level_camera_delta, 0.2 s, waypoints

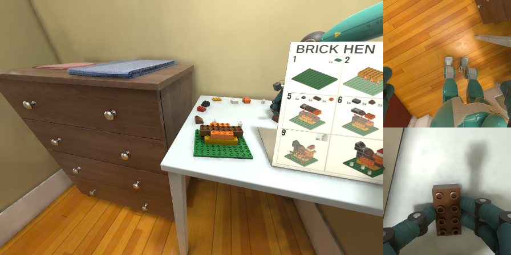R 366 231 457, 0 100 -1, -18 1 98, 25, tips 0 -21 145, 12 21 146, -12 22 146. L -265 -134 -16, 0 100 0, 70 0 72, 126, tips 0 75 145, 12 -74 147, -12 -74 147. Base. Head -46 32. Camera 255, 0 53 85, 100 0 0

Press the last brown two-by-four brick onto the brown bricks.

R500483500500501500485t500529486i500475490m500476490 B500500500 E501500
